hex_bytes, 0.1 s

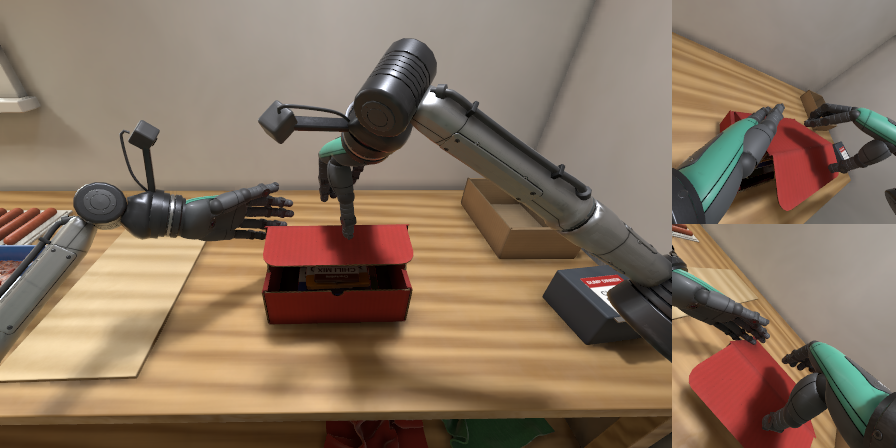R 2 240 383, -1 100 6, -31 -6 95, 84, tips 15 -3 124, 21 95 127, 4 97 125, -12 98 121, -28 98 106. L -83 267 368, 93 27 -26, -18 -30 -94, 29, tips 55 -104 74, 26 -143 97, 4 -153 102, -18 -144 98, -40 -123 85. Base. Head -1 27. Camera 1310, 0 57 82, 100 0 0

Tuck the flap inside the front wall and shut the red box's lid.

8008008008008008001D17FF8287F67FD8308008007F2801800800800800800800800800800800800800B1480080080080080080080080080080180780C800800800800800800800800
